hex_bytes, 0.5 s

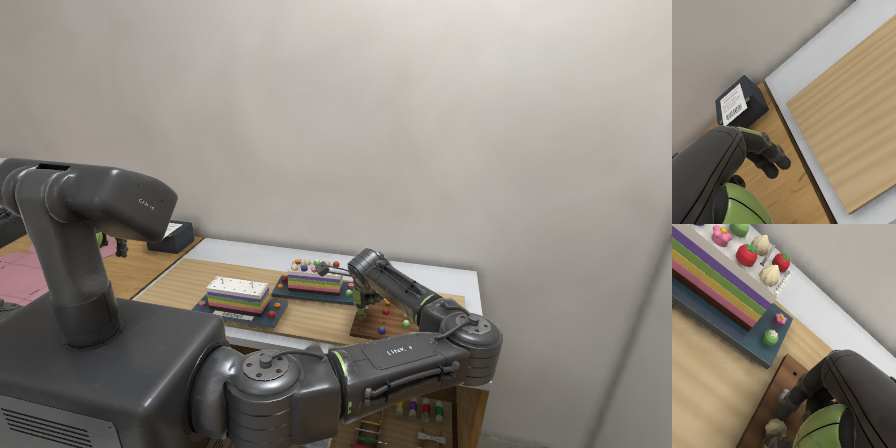R 72 642 860, 0 100 -1, 18 1 98, 5, tips 15 33 125, 15 62 125, 6 44 71, -10 40 63, -21 40 57. L -578 525 915, 0 100 0, -26 0 -97, 69, tips 15 -5 124, 23 -89 125, 6 -88 125, -10 -40 66, -22 -39 60. Base. Camera 1536, 0 42 91, 100 -1 0

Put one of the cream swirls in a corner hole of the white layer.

A917FC657800800800FFF80080080080080080080080080080180C7F17FC8007F37FE80B7F5800800800483800800800800800800800800800800800800800800800800800800
